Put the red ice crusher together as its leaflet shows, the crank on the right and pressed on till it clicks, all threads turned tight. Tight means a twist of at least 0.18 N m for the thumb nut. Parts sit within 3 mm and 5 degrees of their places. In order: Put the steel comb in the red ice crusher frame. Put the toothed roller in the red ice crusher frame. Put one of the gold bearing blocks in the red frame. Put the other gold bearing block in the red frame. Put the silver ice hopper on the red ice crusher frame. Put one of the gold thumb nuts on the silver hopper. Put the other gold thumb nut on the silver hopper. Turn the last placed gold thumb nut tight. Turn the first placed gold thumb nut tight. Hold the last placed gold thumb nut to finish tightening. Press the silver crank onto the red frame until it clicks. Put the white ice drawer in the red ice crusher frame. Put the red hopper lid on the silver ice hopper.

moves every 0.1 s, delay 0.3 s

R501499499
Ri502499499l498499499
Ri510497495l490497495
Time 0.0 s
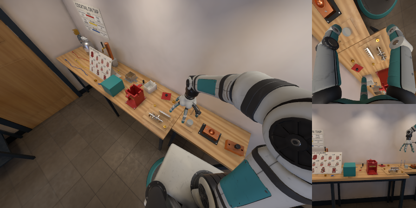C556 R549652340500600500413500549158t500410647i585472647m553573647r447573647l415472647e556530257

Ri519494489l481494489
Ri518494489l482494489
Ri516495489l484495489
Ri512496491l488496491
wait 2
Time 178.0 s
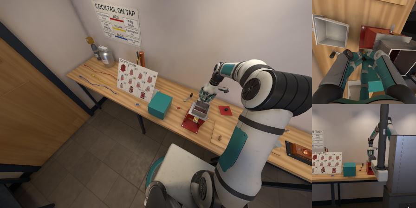C556 R593659367492599487401492494012t500486646i514496647m509511646r494512646l487496646e573549289

R501503498496555493500r498504502l501501499
R501502498495555493500r497509504
R501502498495553493500m499501501r497514506
R501502498496552492500m497502501r495517506
R500502497496553492500r491518508
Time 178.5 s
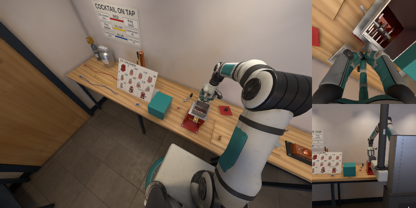C556 R593659367492599487448507585010t500486646i514496647m510511646r493508645l485495647e573549289

R500502498496554493500m498499499r486517508
R501503498496555493500m499498499r482513508
R502503498495555493500r480511507
R501503498495555493500r478509507
R500502498496555493500m499499499r502495498
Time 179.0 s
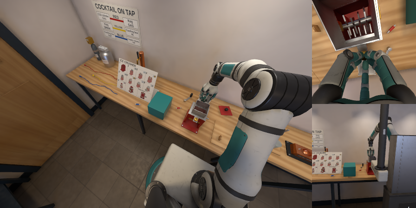C556 R593659367493599487533515593013t500486646i514496647m509513648r495512645l486496647e573549289

R500502497496554492500i498504499r512491496l499497502
R500501498496554492500i499506500m499499498r514491495l499495502
R500501498496555492500i500508500r509494496l498494502
R501502497496555492500i501508500
R501502497496555493500
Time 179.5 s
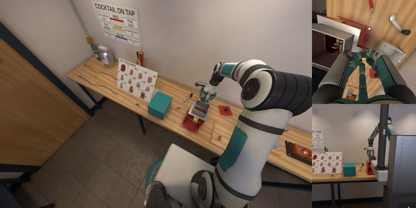C556 R593660367493599486597510521017t500486646i513494646m508511647r485516650l487496647e573549290

R501502497496554493500
R500502497496554492500
R500502497496555492500i503496501m501500501l500505499
R500502498496555492500i502494501l500507498
R500502498496553493500i502492501l501507498
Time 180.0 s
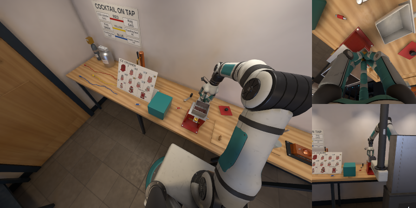C556 R593660367493599487563494423013t500486646i512499646m507512645r491512647l486493647e573549289

R500497498497537495500i503492502l503504497
R500491498t500500501i505493503m499499500l506500497
R501490498t500501501i503499501l508496497
Rt500501500i499504500l502496500
Ri498506499l499498502
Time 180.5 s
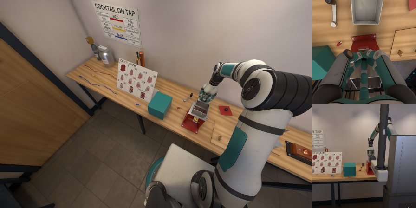C556 R593659367493599486496486401013t500485646i514491647m509512647r492512646l485500646e573548289

Rl497499502
R500499499500499500500
R500499499501484503500i499501499
R499500499503463506500
R500500499504451507500
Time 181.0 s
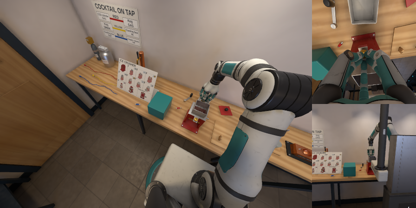C556 R593657367493599486496486401012t500486647i514495647m508511647r492512646l487496646e573548288

R500499499504448507500
R500499499504447507500
R500499499504447508500
R500499498504448508500
R501499498504448508500
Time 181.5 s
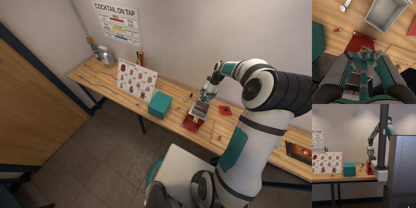C556 R593658367493599486572495431012t500486647i513496646m508511647r491512646l487495646e573548289

R501499499505447508500
R501499499505447508500
R500499498504447507500
R500499498504448507500
R500499499504448507500
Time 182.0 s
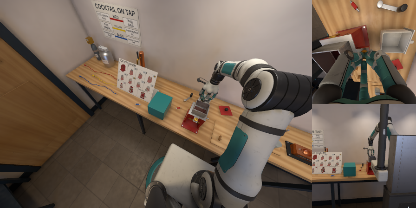C556 R593658367492599486599509511012t500486647i513496646m508511647r491512646l487495647e573548288

R501499499504447508500
R501499499504447508500
R501499499504448507500
R500499498504448507500
R500499498504447508500
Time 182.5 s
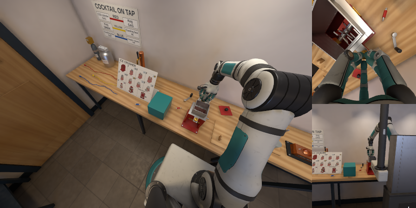C556 R593658367492599486545516588012t500486647i513496646m508511647r491512646l487495647e573548289

R500499499504447508500
R500499499505447507500
R500499498505447507500
R500499498504448507500
R501499499504448508500
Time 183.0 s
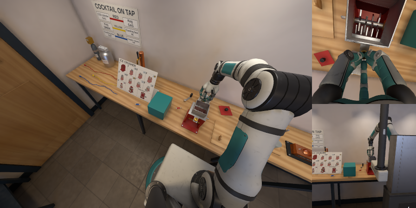C556 R593658367492599486451508587012t500486647i513496646m508511647r491512646l487495647e573548288

R501499499504447508500
R501499499504447507500
R500499498504447507500
R500499498504447507500
R500500498505448508500
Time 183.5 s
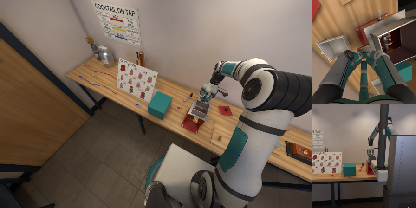C556 R593658367492599486400492498012t500486647i513496646m508511647r491512646l487495647e573548289

R500502499505448508500
R501504499504457506500
R500506499502477503500
R500506498500503499500
R500503498498530496500
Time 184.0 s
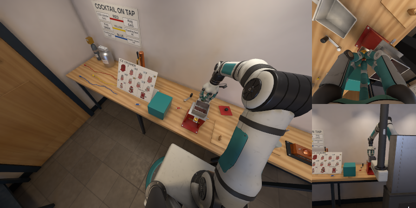C556 R593659367492599486443484419012t500486647i513496646m508511647r491512646l487495647e573549289

R500503498496547494500t500499500m500501500
R500503498495553493500t500498500i499502500r499499501l499500501
R500503498495554492500i498503500
R501503498496554492500i497504499r496498502l498499502
R501503498496554492500i495504498r496498502l498498502
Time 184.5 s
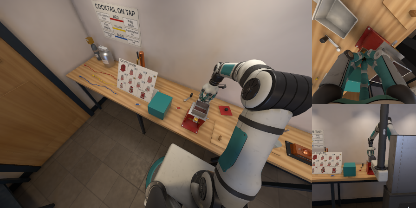C556 R593660367492599486410487458012t500486647i515494647m508511646r493512646l487496646e573549290

R500503498496554493500t500501500i494504497r495498501l497497502
R500503498495554493500i498500498r499500500l501500499
R501503498495554492500i496500497r498502500l502501497
R501503498495554492500t500501500i496501496r497504500l503502496
R501503497496554492500i494502495r495505502l503503496
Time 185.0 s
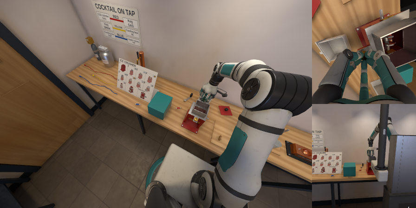C556 R593660368492599487410499543012t500485647i515495648m508512646r493510646l485494648e573549290

R501502498496554493500i493505494m498501501r494505503l503502498
R500502498496554493500i492507495r497502502l503501500
R500502498495554492500
R500502498495554492500i504499504m499502501r504497499l501499501
R500502498496554493500m499504501l502498501
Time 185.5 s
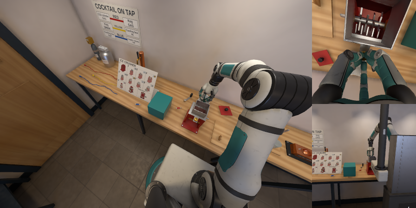C556 R593660367492599487486512598015t500486647i511496643m509510646r488515648l486497645e573549290

R500502498496554493500m500506502r503497499l504497500
R500502497495554493500i504499503m500506502l506496499
R500503498495554492500i507499504m501501501l507496498
R500503498496554492500i510499506m501498500l507498497
R500503498496553493500
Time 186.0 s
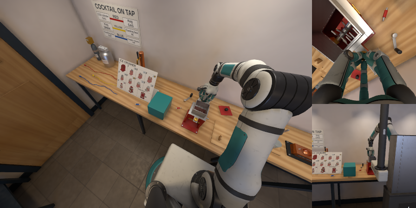C556 R593660367492599486581514558014t500486647i510496645m508515648r491512647l486494648e573549290

R500503498496554493500
R500504498495554492500i507499503m500498499l498503500
R500504498495554492500i511499504r501498499
R500503497496554493500i516498505r502496498
R500503497496554493500i520497507m499499499r502495496l499502499
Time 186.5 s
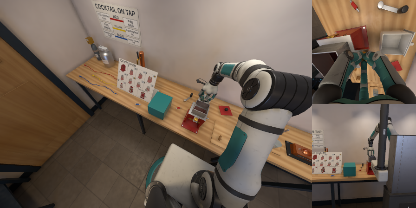C556 R593660368493599486594502465014t500486647i509496645m509513647r491513648l488493647e573549290

R500503498496554493500i522497508m498499499r502493496l498502500
R501503498495554492500m496498499r501498499l497502500
R501502498496550493500
R501498498497532496500i501498503m499499499r499503502l501499500
R499492498499513498500m500499499l502499500
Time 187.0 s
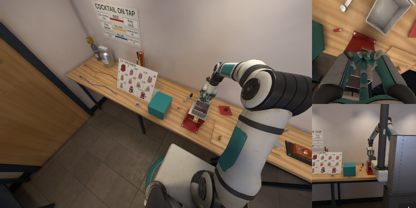C556 R593660368492599487532490406011t500486647i512497644m509512647r493509644l486496646e573549290

R499491498i487502496
hold
hold
R501500499i499500499
hold
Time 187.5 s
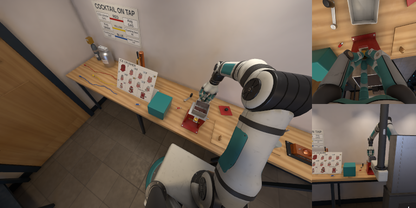C556 R593658367493599486494486401011t500486647i514496647m508511646r492511646l486496647e573548288

hold
R501498499502478504500
R501498499504456507500
R501499498504448508500
R501499498504448507500
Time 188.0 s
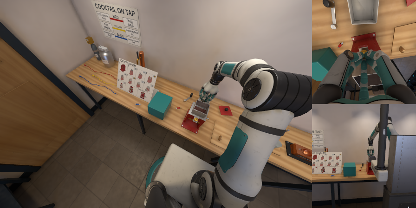C556 R593658367493599486497486401011t500486647i513496647m508511646r492511646l487496647e573548288

R501499499505447507500
R500499499505447508500
R500499498504447508500
R501499498504447507500
R501499499504448507500
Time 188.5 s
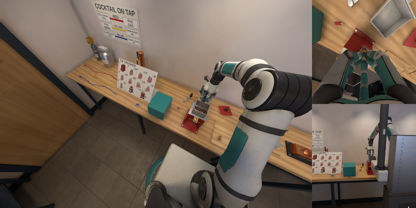C556 R593658367492599487581498441011t500486647i513496646m508511646r492511646l487496647e573548288

R500499499504448507500
R500499499504447508500
R500499498505447508500
R501499498505448508500
R501499498504448507500
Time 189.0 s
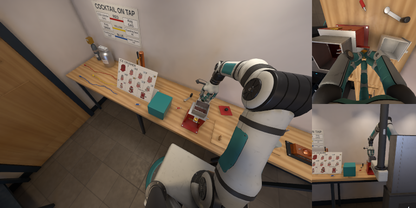C556 R593658367493599486593512534011t500486647i513496646m508511646r492511646l487496647e573548289

R500499499504447507500
R500499499504447507500
R500499499504447507500
R500499499504447508500
R500499499504448508500
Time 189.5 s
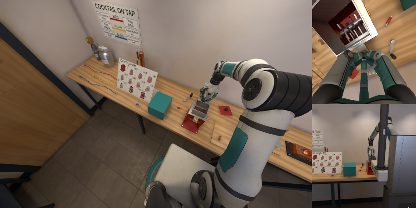C556 R593658367492599486513515598011t500486647i513496646m508511646r492511646l487496647e573548288

R501499498505448508500
R501499498505447507500
R500499498505447507500
R500499499504447507500
R500499499504448507500
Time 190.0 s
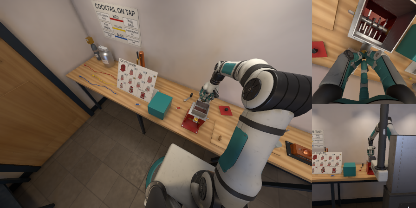C556 R593658367492599486431504573011t500486647i513496646m508511646r492511646l487496647e573548288

R500499499504448507500
R500499498504447508500
R501499498505447508500
R501500499505448508500
R501502499505448507500
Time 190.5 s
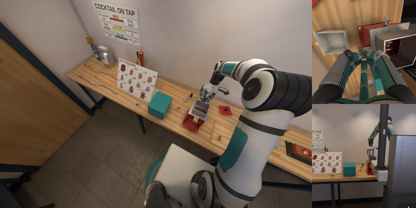C556 R593658367492599486404489474011t500486647i513496646m508511646r492511646l487496647e573548289

R500505499503461505500
R500507498501482502500
R500505498500509499500
R500502498498534495500r499500500
R501502498496549493500t500499500
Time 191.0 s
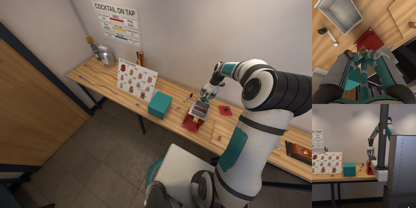C556 R593659367492599486447484417011t500486647i513496647m508511646r492511646l487496647e573549289

R501503498495553493500r497499501l499498501
R500503498495554493500i500501500r495499502l498497501
R500503498495554492500i499502500r493498502l498497502
R501503498496554492500i498502499r491499503l496497502
R501503498496554492500t500501500i497502499r488501504l496498502
